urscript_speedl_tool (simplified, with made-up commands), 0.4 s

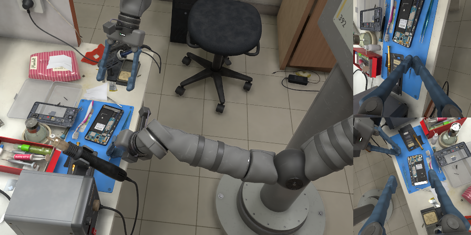R -129 802 716, -21 81 -55, -94 -1 35, 81. L -129 928 547, -52 79 31, 81 58 -12, 0. Camera 961, 5 80 59, 100 -6 0

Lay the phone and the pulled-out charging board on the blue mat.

right: speedl(in_tool([0.000, -0.012, -0.065, 0.00, 0.03, 0.01]), a=5)
right: rq_move(88)
left: speedl(in_tool([-0.006, 0.013, 0.019, 0.00, 0.00, 0.00]), a=5)
left: rq_move(255)
